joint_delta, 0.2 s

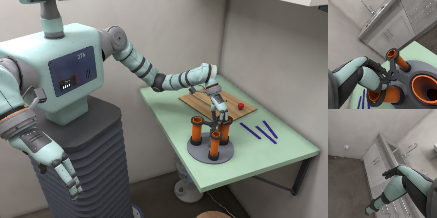R joints 49 94 -23 120 109 -91 71, 444 -343 358, 0 0 -100, 100 0 0, 81, tips 13 -10 103, 18 89 104, 3 90 105. L joints 24 32 3 101 74 -100 21, 513 306 128, 0 -2 -100, -92 38 -1, 10, tips 13 -25 104, 21 -47 105, 5 -48 105. Torso joints 309. Base. Camera 790 -504 721, -47 70 -54, 84 55 -1

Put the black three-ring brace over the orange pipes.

L496496499496493509492490t503479492i497511495m500509496 B500500500
